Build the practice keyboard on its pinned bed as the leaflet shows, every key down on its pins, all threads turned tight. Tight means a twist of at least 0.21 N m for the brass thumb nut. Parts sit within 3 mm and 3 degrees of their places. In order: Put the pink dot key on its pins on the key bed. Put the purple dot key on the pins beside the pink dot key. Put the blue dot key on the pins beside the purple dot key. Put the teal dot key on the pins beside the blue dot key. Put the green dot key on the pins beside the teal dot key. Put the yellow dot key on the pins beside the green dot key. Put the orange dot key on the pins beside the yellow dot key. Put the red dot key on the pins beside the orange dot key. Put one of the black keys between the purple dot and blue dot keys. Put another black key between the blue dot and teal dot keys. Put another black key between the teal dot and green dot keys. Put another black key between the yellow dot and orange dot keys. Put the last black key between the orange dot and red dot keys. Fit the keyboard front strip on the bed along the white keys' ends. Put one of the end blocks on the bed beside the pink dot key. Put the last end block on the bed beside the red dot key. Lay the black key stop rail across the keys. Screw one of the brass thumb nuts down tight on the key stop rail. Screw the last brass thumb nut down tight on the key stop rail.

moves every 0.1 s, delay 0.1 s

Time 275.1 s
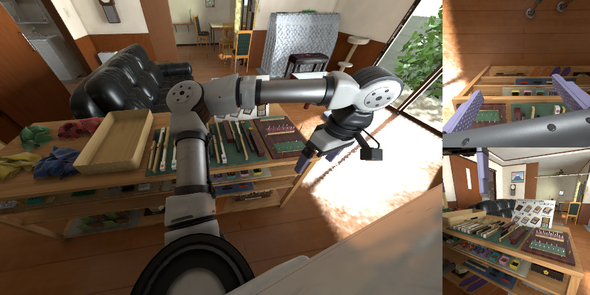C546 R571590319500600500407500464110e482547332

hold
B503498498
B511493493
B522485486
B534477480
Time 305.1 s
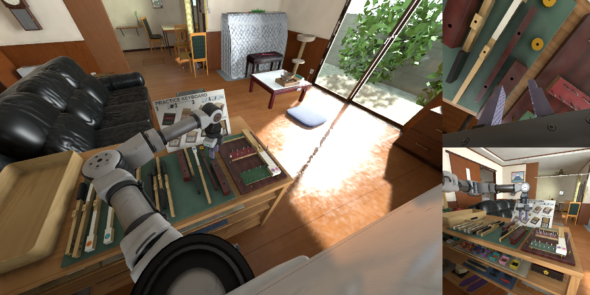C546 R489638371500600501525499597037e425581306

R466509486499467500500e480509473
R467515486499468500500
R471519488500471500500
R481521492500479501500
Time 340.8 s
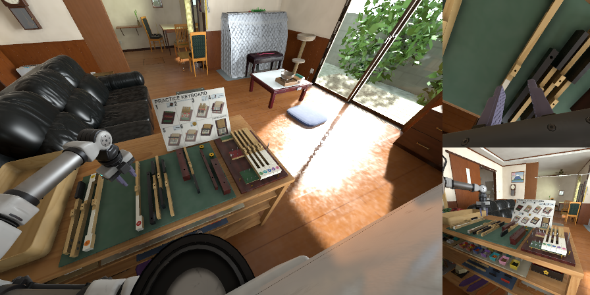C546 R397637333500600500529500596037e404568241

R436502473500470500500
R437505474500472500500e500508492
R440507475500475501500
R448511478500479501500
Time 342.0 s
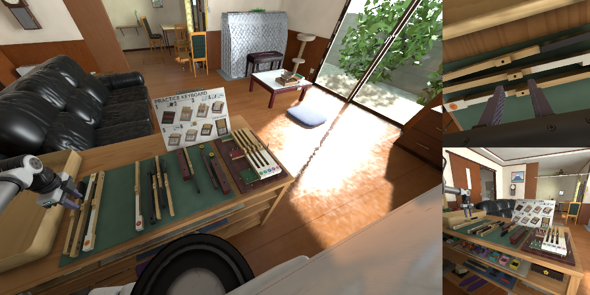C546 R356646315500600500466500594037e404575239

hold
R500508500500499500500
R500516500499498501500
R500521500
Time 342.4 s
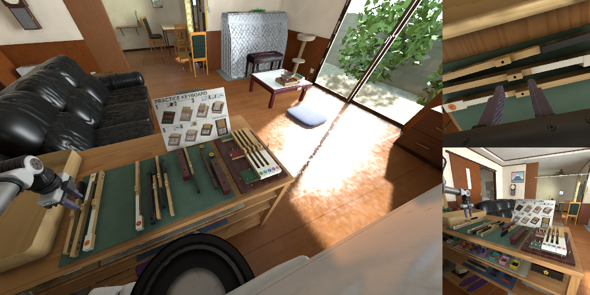C546 R356649315500600500464500593037e404576239

R500521500
R500518499
R500513500
R500507500
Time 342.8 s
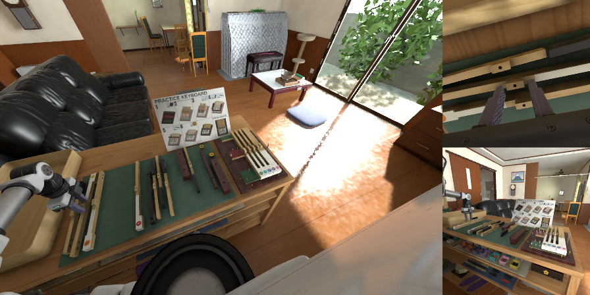C546 R356657315499600499464501593037e404580240

hold
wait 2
R500500500500500500462
hold
hold
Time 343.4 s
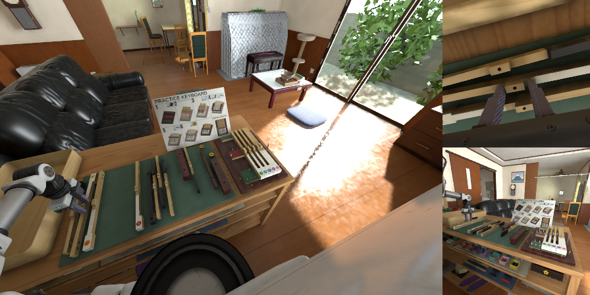C546 R356657315499600499464501593033e404580240

hold
hold
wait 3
R500489500
R501476500500501500500
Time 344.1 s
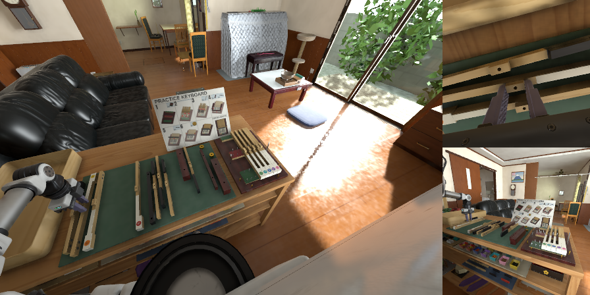C546 R356656315499600499464501593027e404579240

R504462501500505500500
R510456504500509500500
R523457509500514499500
R536463515500518499500
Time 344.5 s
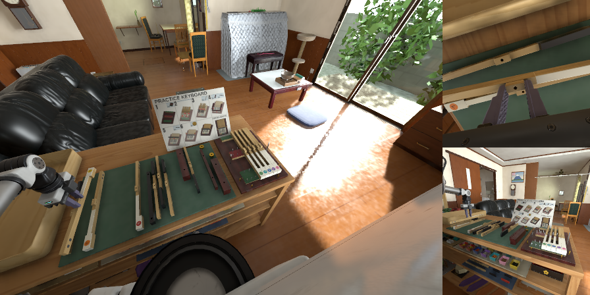C546 R359642316499600500472500596027e404571238

R549472521500523500500
R558480524500527500500
R564489526499530499500
R565494527499531499500
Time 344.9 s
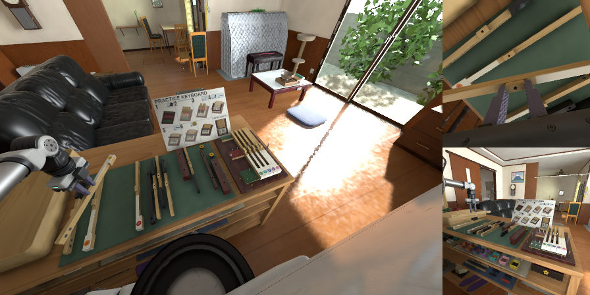C546 R382631326499600500511500599027e405564238

R566498528500533499500
R566499528500534499500
R564500528500535499500e499503527
R562500527500535500500e499506529
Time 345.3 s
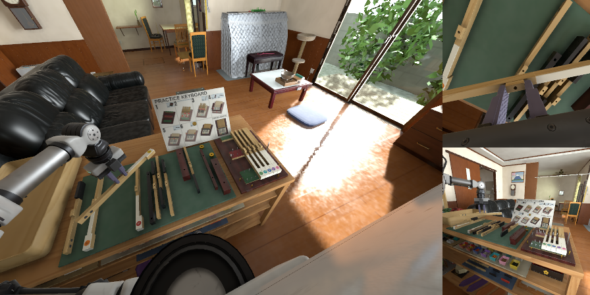C546 R406630336500600499550501587027e405564247

R561500526500535500500e500505532
R561500525500535499500e502503536
R560500525500535499500
R559500525500535499500
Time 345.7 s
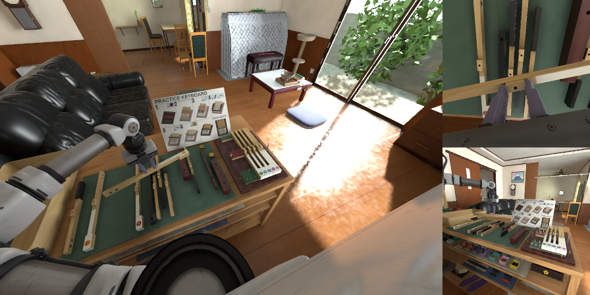C546 R434631348500600500588500547027e405566262

R559499526500535500500
R559500525500534500500
R560500526501534500500
R560500526501535499500
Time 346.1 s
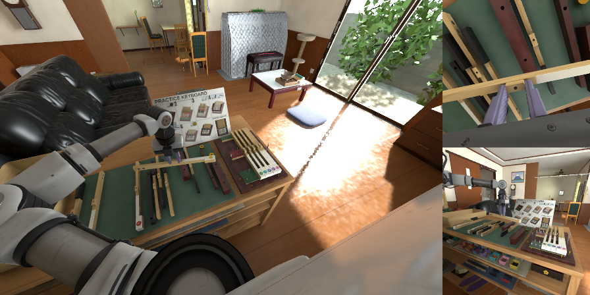C546 R458630358500600500600500499027e411566281

R562499527500535499500
R563500527500535500500
R565500527501534500500
R565500527501533500500
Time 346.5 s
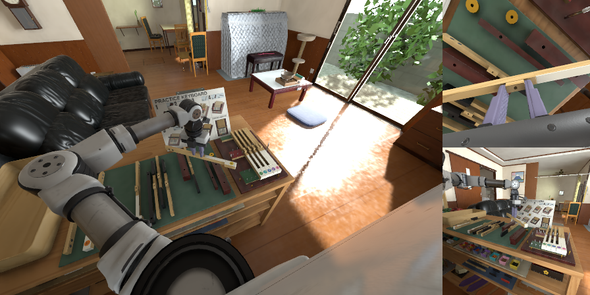C546 R480630368500600499590500457027e422567302

R565500528500532499500
R565502528500531499500
R564505528501528500500e550510542
R562509527501526500500
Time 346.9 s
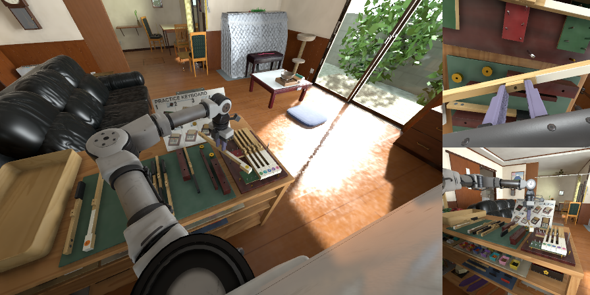C546 R507631379500600499562499422027e441569321

R553514523501521500500
R541519518501516499500
R524520511501511499500
R511518505501506500500
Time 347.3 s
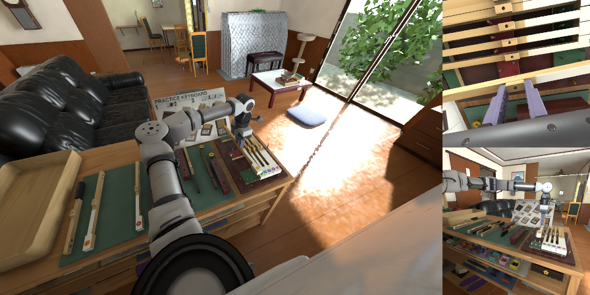C546 R528639387500600500537499407027e457574330

R502511502501503500500
hold
hold
hold
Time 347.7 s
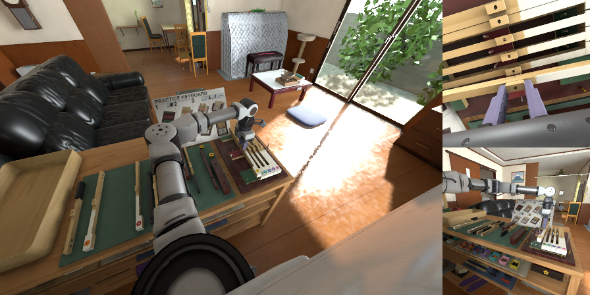C546 R528641388500600500534500406027e458576330

R500500500500499500500
R500501500500498500500
R500502501500497500500
R499504501
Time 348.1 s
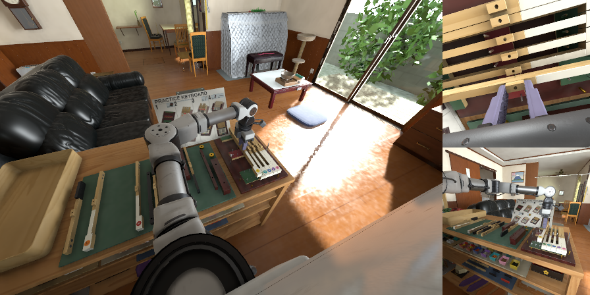C546 R528642388500600500536500407027e458576330

R500505500
R500505500
R500505500
R500505500
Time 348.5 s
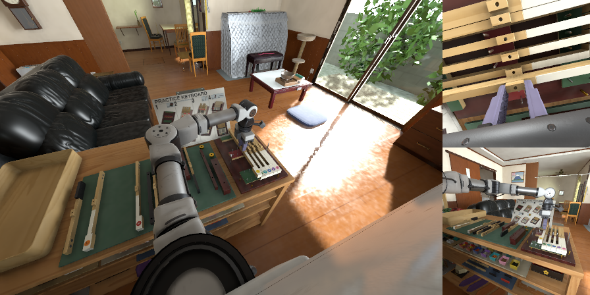C546 R528644388500600500537500407027e458577330

R500505500
R500505500
R500505500
R500505500
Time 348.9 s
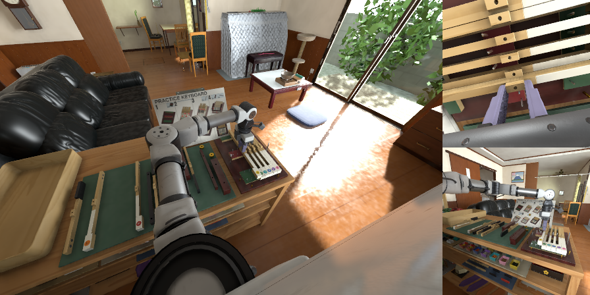C546 R528646388500600500537500407027e458578330

R500505500
R500506500
R500506500
R500506500
